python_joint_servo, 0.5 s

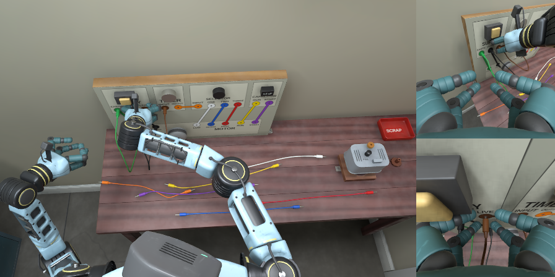R joints 87 -13 -81 58 32 -80 163, 639 121 1066, 79 -3 -61, -3 -100 1, 25, tips 19 -21 109, 19 21 110, -19 16 131, -19 -16 131. L joints 18 27 29 134 66 -96 79, 474 293 1139, 79 -45 -42, -50 -87 0, 25, tips 19 20 109, 19 -21 109, -19 -17 131, -19 16 131. Torso joints 688. Base. Camera 30 -68 1996, 46 -3 -89, -6 -100 0
right.servo_j([1.523, -0.223, -1.408, 1.007, 0.562, -1.399, 2.844])
right.gripper.move(0.025)
right.move_thumb(0.019, -0.021, 0.109)
right.move_index(0.019, 0.021, 0.110)
right.move_middle(-0.019, 0.016, 0.131)
right.move_ring(-0.019, -0.016, 0.131)
left.servo_j([0.314, 0.474, 0.508, 2.336, 1.148, -1.680, 1.386])
left.gripper.move(0.025)
left.move_thumb(0.019, 0.020, 0.109)
left.move_index(0.019, -0.021, 0.109)
left.move_middle(-0.019, -0.017, 0.131)
left.move_ring(-0.019, 0.016, 0.131)
torso.move(0.688)
base.move(0.000, 0.000, 0.000)

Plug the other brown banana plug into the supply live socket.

right.servo_j([1.427, -0.133, -1.420, 1.262, 0.327, -1.448, 2.953])
right.move_index(0.019, 0.020, 0.110)
right.move_middle(-0.019, 0.017, 0.131)
left.servo_j([0.311, 0.472, 0.510, 2.336, 1.148, -1.679, 1.383])
left.move_middle(-0.019, -0.018, 0.131)
